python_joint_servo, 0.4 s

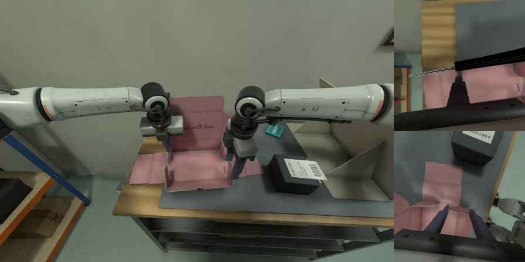R joints 99 32 -105 103 -85 79 -25, 442 -123 89, 0 0 -100, -100 -7 0, 64. L joints 94 27 -101 93 -98 76 -109, 532 111 87, 21 1 -98, 6 -100 0, 0. Torso joints 364. Base. Head 0 42. Camera 152 0 520, 74 0 -67, 0 -100 0
right.servo_j([1.723, 0.566, -1.830, 1.796, -1.482, 1.371, -0.439])
right.gripper.move(0.064)
left.servo_j([1.648, 0.478, -1.767, 1.617, -1.711, 1.333, -1.910])
left.gripper.move(0.000)
torso.move(0.364)
base.move(0.000, 0.000, 0.000)
head.move(-0.001, 0.734)

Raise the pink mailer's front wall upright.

right.servo_j([1.715, 0.494, -1.814, 1.599, -1.445, 1.395, -0.566])
left.servo_j([1.635, 0.476, -1.775, 1.606, -1.720, 1.319, -1.916])
